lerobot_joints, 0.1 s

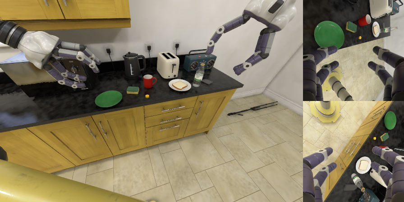R joints 133 35 -113 78 142 -85 -28, 720 -214 1272, -2 41 -91, 38 85 37, 130, tips 29 -81 235, 29 75 234, -29 75 234, -29 -75 234. L joints -40 95 68 119 -62 71 -32, 596 458 1187, 43 -52 -74, 20 -74 64, 116, tips 29 76 235, 29 -66 235, -29 -66 235, -29 66 235. Torso joints 575. Camera 153 18 1449, 74 15 -66, 20 -98 0
{"right_j1.pos": 132.6, "right_j2.pos": 34.9, "right_j3.pos": -113.4, "right_j4.pos": 78.4, "right_j5.pos": 142.1, "right_j6.pos": -85.5, "right_j7.pos": -27.6, "right_grip.pos": 65, "right_thumb_x.pos": 29.5, "right_thumb_y.pos": -81.0, "right_thumb_z.pos": 235.0, "right_index_x.pos": 29.5, "right_index_y.pos": 74.9, "right_index_z.pos": 234.4, "right_middle_x.pos": -29.5, "right_middle_y.pos": 74.9, "right_middle_z.pos": 234.4, "right_ring_x.pos": -29.5, "right_ring_y.pos": -74.8, "right_ring_z.pos": 234.4, "left_j1.pos": -39.8, "left_j2.pos": 95.2, "left_j3.pos": 68.1, "left_j4.pos": 118.5, "left_j5.pos": -62.2, "left_j6.pos": 70.8, "left_j7.pos": -32.4, "left_grip.pos": 58, "left_thumb_x.pos": 29.5, "left_thumb_y.pos": 76.3, "left_thumb_z.pos": 235.0, "left_index_x.pos": 29.5, "left_index_y.pos": -65.7, "left_index_z.pos": 234.8, "left_middle_x.pos": -29.5, "left_middle_y.pos": -65.8, "left_middle_z.pos": 234.8, "left_ring_x.pos": -29.5, "left_ring_y.pos": 65.8, "left_ring_z.pos": 234.8, "t1.pos": 575.3}

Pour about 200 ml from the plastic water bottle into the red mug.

{"right_j1.pos": 130.5, "right_j2.pos": 37.8, "right_j3.pos": -113.0, "right_j4.pos": 79.3, "right_j5.pos": 143.3, "right_j6.pos": -81.6, "right_j7.pos": -25.0, "right_grip.pos": 61, "right_thumb_x.pos": 29.5, "right_thumb_y.pos": -76.5, "right_thumb_z.pos": 234.5, "right_index_x.pos": 29.5, "right_index_y.pos": 73.5, "right_index_z.pos": 234.9, "right_middle_x.pos": -29.5, "right_middle_y.pos": 73.5, "right_middle_z.pos": 234.9, "right_ring_x.pos": -29.5, "right_ring_y.pos": -73.5, "right_ring_z.pos": 234.9, "left_j1.pos": -40.4, "left_j2.pos": 86.1, "left_j3.pos": 66.6, "left_j4.pos": 122.3, "left_j5.pos": -63.4, "left_j6.pos": 64.1, "left_j7.pos": -33.6, "left_grip.pos": 48, "left_thumb_x.pos": 29.5, "left_thumb_y.pos": 66.8, "left_thumb_z.pos": 235.0, "left_index_x.pos": 29.5, "left_index_y.pos": -53.8, "left_index_z.pos": 234.8, "left_middle_x.pos": -29.5, "left_middle_y.pos": -53.8, "left_middle_z.pos": 234.8, "left_ring_x.pos": -29.5, "left_ring_y.pos": 53.9, "left_ring_z.pos": 234.8, "t1.pos": 575.4}
